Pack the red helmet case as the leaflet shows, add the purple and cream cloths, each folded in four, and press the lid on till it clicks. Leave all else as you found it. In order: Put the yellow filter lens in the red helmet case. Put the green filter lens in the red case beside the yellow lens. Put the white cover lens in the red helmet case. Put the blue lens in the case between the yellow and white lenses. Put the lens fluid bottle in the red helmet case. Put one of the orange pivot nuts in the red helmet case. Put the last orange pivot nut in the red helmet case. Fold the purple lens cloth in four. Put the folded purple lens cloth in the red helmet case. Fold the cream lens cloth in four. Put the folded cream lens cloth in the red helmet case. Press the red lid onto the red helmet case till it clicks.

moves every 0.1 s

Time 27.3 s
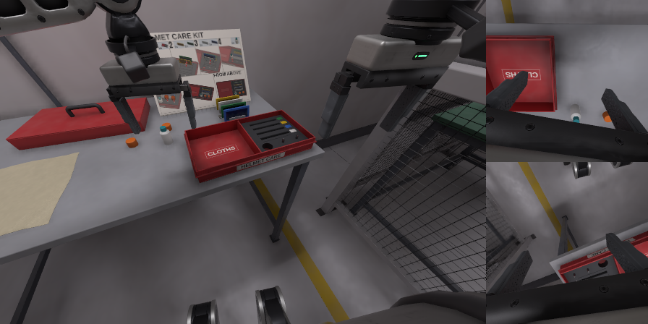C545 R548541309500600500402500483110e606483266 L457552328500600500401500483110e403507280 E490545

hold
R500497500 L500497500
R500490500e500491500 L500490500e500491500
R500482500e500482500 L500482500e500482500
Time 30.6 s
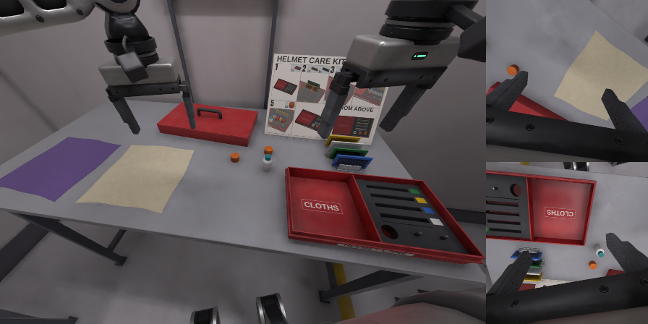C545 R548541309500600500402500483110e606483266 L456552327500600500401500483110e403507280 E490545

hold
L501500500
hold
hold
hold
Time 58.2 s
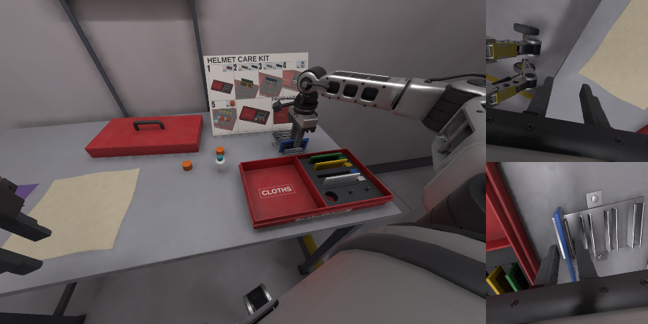C545 R547594368500600500481500598024e595534315 L421569270500600500452500588040e376522214 E472545

hold
R500499500500500500476
hold
R500500500
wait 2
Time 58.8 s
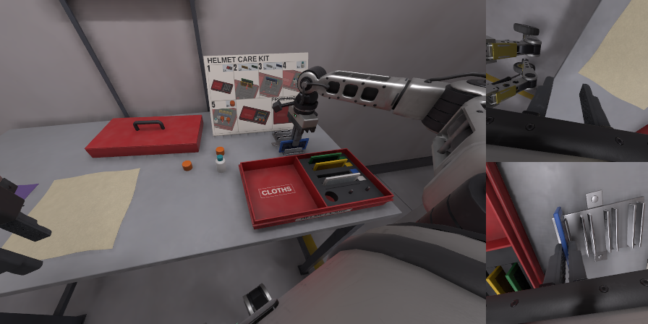C545 R547594368500600500481500598005e595534316 L421569270500600500452500588040e376522214 E472545

hold
hold
hold
R500485500
R500470500
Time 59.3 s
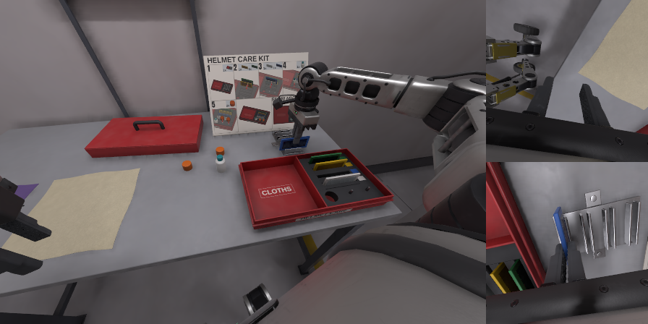C545 R547589368500600500481500598005e596533315 L421569270500600500452500588040e376522214 E472545

R501464499
R503466497
R510477485500500499500
R519489472500500497500
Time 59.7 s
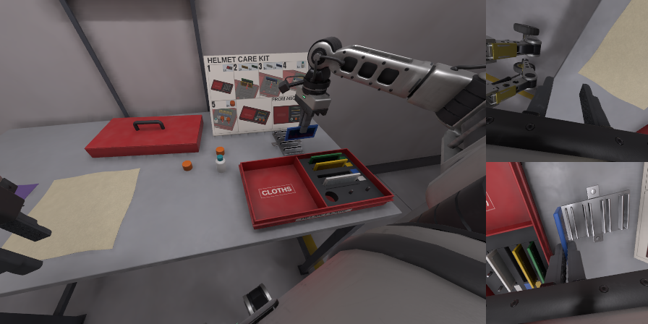C545 R550578364502600501481500598005e598530313 L421569270500600500452500588040e376522214 E472545

R526496463500500496500
R528499459500500496500
R528500458501500496500
R528501458500500496500
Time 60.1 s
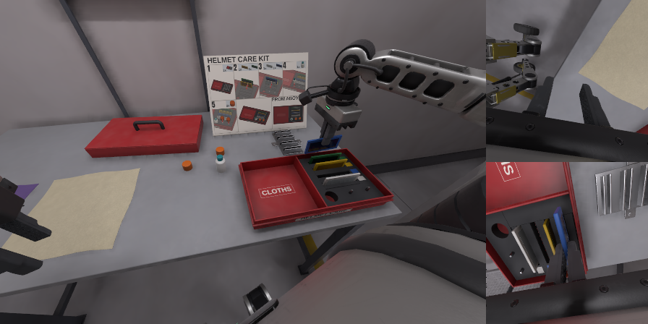C545 R562577346508600502481499598005e610531299 L421569270500600500452500588040e376522214 E472545

R527502461500500496500
R523506467500500497500e516503466
R514516480500500498500e509504477 Le500497499
R506523492
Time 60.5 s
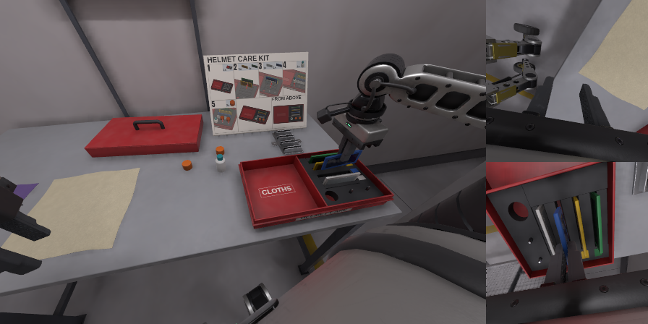C545 R570582334512599503481500598005e617532285 L421568270500600500452500588040e376522214 E472545

R502516498
R500506499
hold
R500500500
R500501500
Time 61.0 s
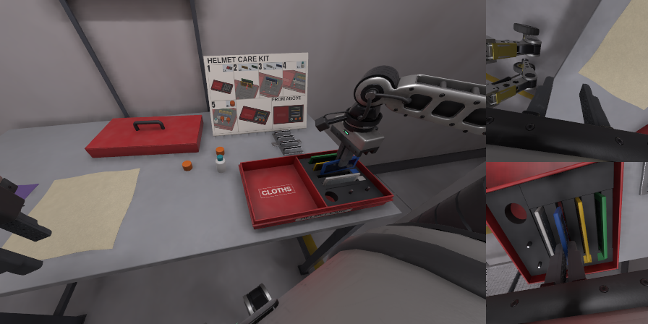C545 R571585334512599503481500598005e618531284 L421569270500600500452500588040e376521214 E472545

R500504500
R499507500
R499507500
R499506500
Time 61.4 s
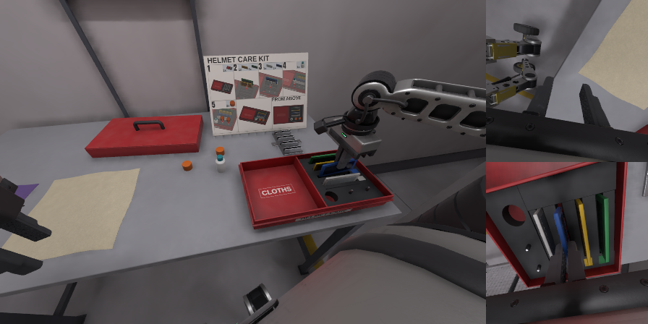C545 R570587334512599502481500598005e617531284 L421569270500600500452500588040e376521214 E472545

R498505500
R497505500
R498506500499501502500
R501507500499501506500
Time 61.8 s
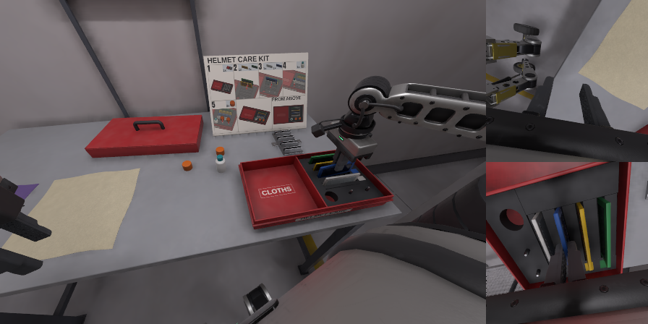C545 R570590334511599502482500598005e617531284 L421569270500600500452500588040e376521214 E472545

R502511500499500508500
R502513500499500508513
R502509500499500505500
hold
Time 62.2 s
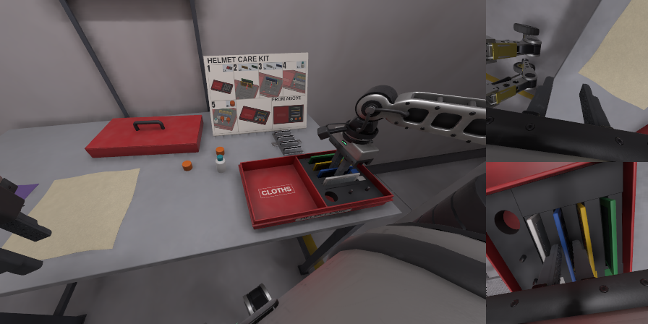C545 R571594334500600500482500598018e619531280 L421569270500600500452500588040e376521214 E472545

hold
hold
hold
R499483500
R496469501500500500503
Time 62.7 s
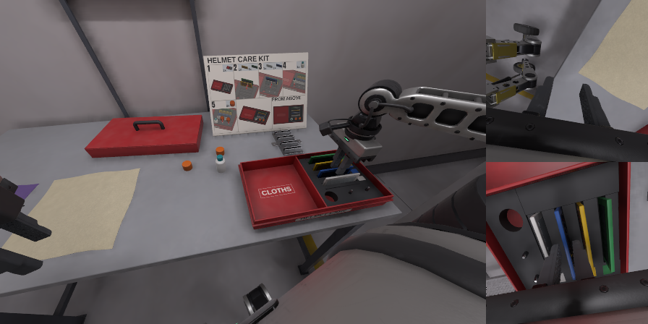C545 R570589334500600500482500598019e619531280 L421569270500600500452500588040e376521214 E472545

R481474503500501499500
R465487505500503497500
R454495506500504497500
R450498506500504497504
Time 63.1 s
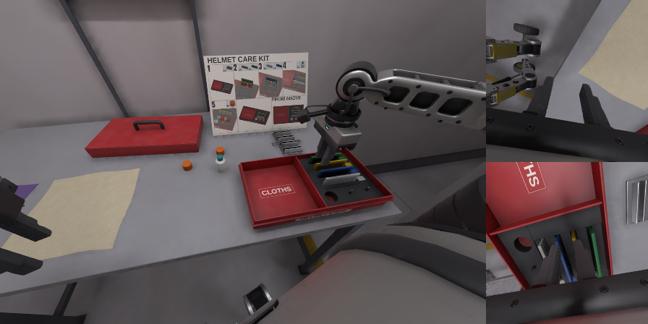C545 R554584336504600500486500599025e614531293 L421569270500600500452500588040e376521214 E472545

R449498506500504496500
R449498506500504496500
R448499506500505497500e459496544 Le500500500
R448499506500505497504
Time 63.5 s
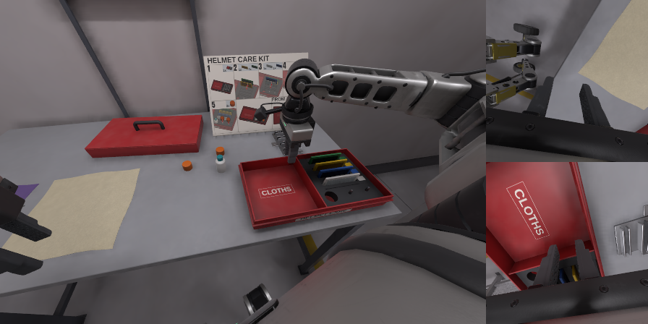C545 R531583339510600500493501600029e597531314 L421569270500600500452500588040e376521214 E472545

R449498507501504497500
R449498506500504497500
R448498506500504497500
R448498506501504497505
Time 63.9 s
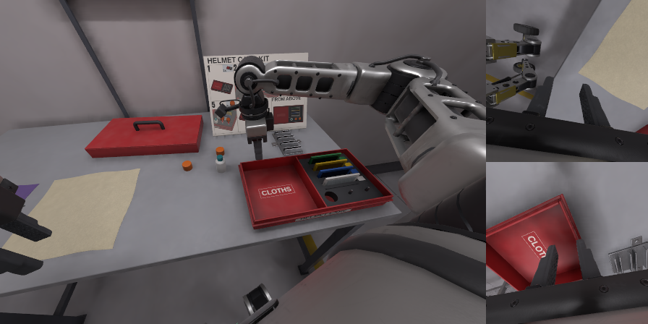C545 R508582341515599499500501600034e574530328 L421569270500600500452500588040e376521214 E472545

R449498506501504497500
R449498506501504497500
R448498507501504497500
R452498506500504497500
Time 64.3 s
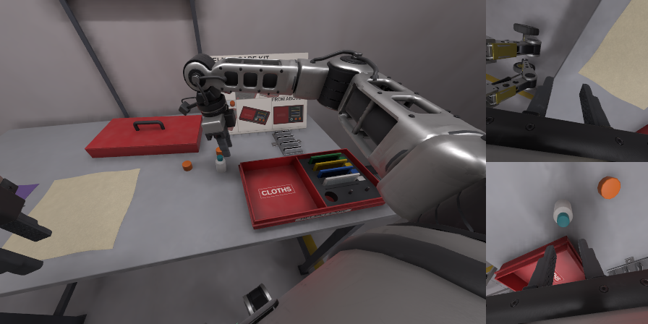C545 R486581344520598498506500600034e549529333 L421569270500600500452500588040e376521214 E472545

R471499503
R491500501501500500503
R501500501501500501500
R501500500
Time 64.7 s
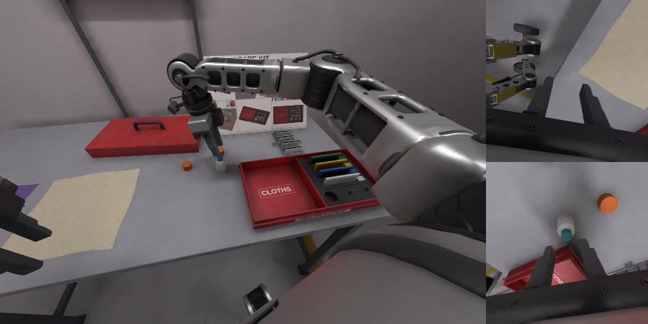C545 R481581345521598498508500600037e540529333 L421569270500600500452500588040e376521214 E472545

hold
hold
hold
R500511501
R500521501
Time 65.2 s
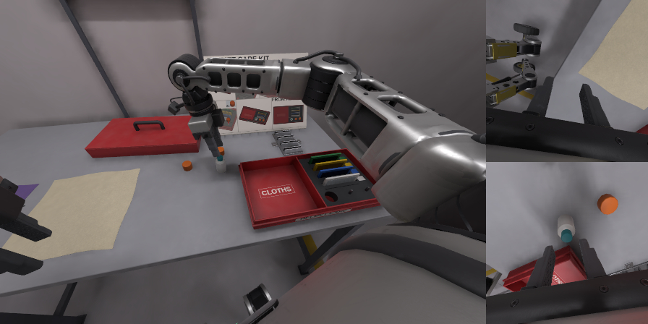C545 R481583345520598499508500600037e541530333 L421569270500600500452500588040e376521214 E472545

R501522501
R500518500
R500511500e500501500
hold
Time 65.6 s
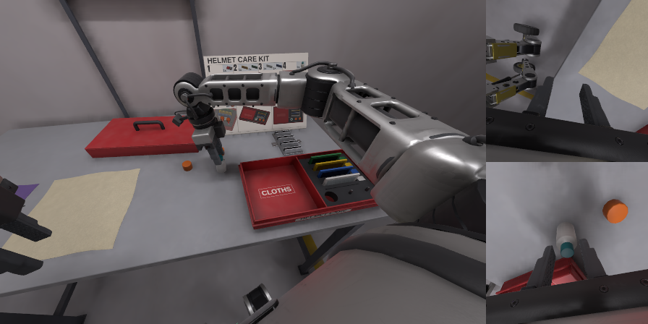C545 R481591345521598498508500600037e540533333 L421569270500600500452500588040e376521214 E472545

hold
R500499500500500500463
hold
hold
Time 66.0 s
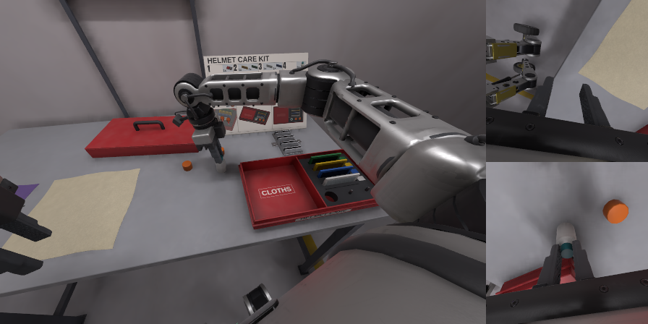C545 R481591345521598498508500600018e540533333 L421569270500600500452500588040e376521214 E472545

hold
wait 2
R500481500
R500462500
R502456499e501472499
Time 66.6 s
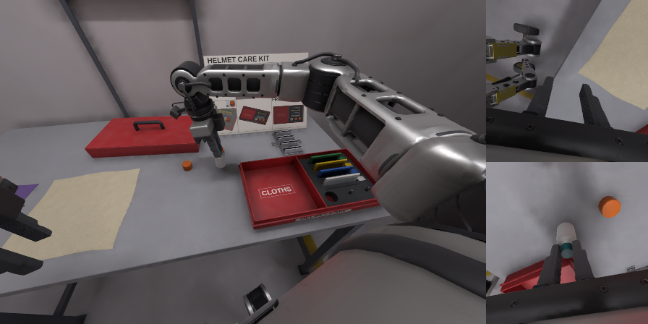C545 R481582345520598499508500600018e541529333 L421569270500600500452500588040e376521214 E472545

R506461498500502500500e507465497
R521474492500508500500e523472497
R538489485499514500500
R547497482499517500500
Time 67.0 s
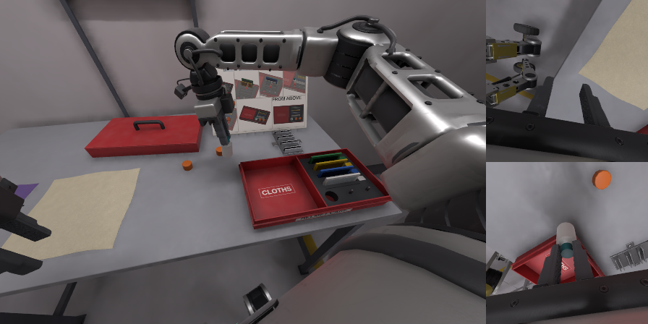C545 R490571341520598496519500598018e551518332 L421568270500600500452500588040e376521214 E472545

R549499481499519499500
R549500480499519499500
R550501480500519500500
R550501481500519500500 L500500500
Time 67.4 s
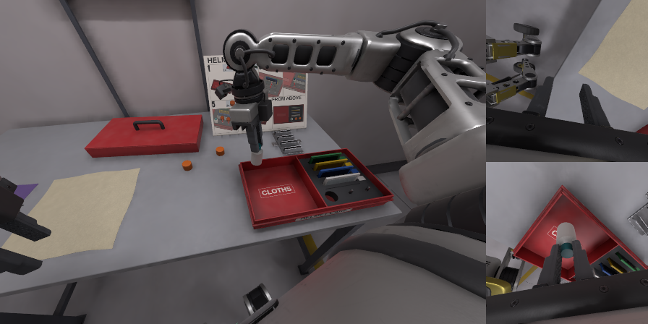C545 R512570333518598491546500589018e574519327 L421568270500600500452500588040e376521214 E472545

R550500481499519499500
R550500481499519499500
R550500481500519500500
R550500480500519500500
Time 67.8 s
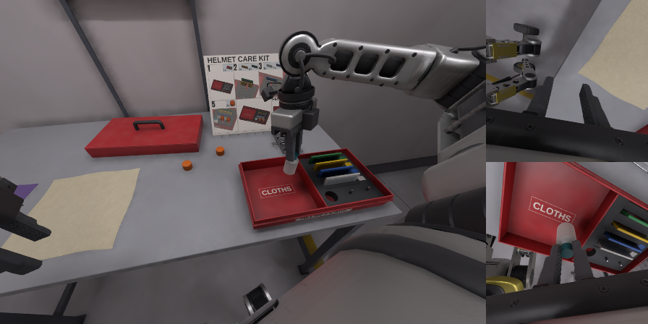C545 R534570324514598486569500572018e596524315 L421568270500600500452500588040e376521214 E472545

R549500480500518499500
R549500481500518499500
R547501483500518499500
R535508487499513499500
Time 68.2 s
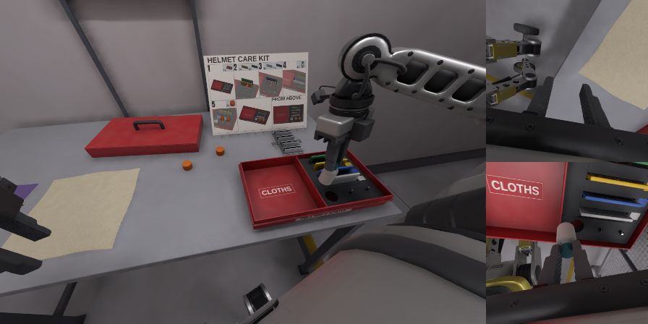C545 R555571316510598482587500550018e613532294 L421568270500600500452500588040e376521214 E472545

R521515492499508500500
R510522497
R503523499
R500515500
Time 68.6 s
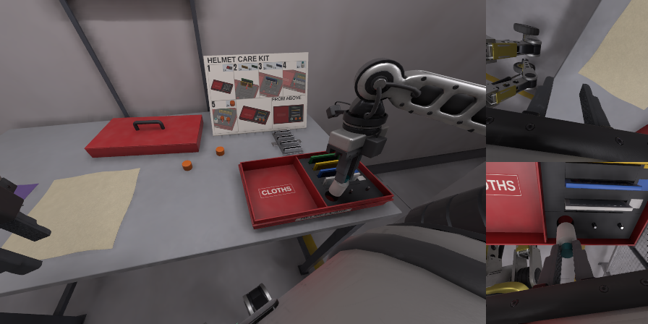C545 R561579314509598481590501544018e617534286 L421568270500600500452500588040e376521214 E472545

hold
hold
hold
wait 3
R499499501
